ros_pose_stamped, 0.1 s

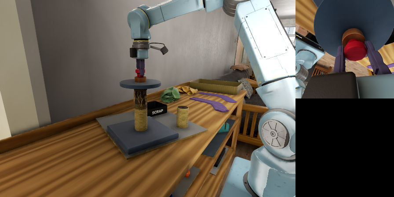R 543 -20 292, 0 -1 -100, 83 -56 0, 38. Camera 127 489 361, 58 -77 -26, -80 -60 0
pose: {position: {x: 0.5427, y: -0.0195, z: 0.2916}, orientation: {x: 0.884, y: 0.468, z: -0.002, w: 0.002}}
gripper: {position: 0.0382}

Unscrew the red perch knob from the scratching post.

pose: {position: {x: 0.5399, y: -0.0271, z: 0.2916}, orientation: {x: 0.756, y: 0.654, z: -0.005, w: -0.001}}
gripper: {position: 0.0286}
